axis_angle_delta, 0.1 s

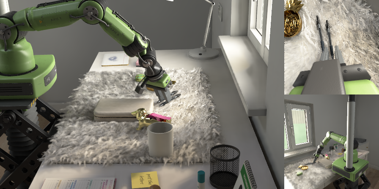R 570 78 29, 26 37 -89, 81 -58 0, 22. Camera 601 -1466 697, -7 92 -39, 100 6 -5

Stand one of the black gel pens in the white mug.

position: 0.1 0.2 -1.0; rotation: -0.01 -0.90 -0.43 0.2
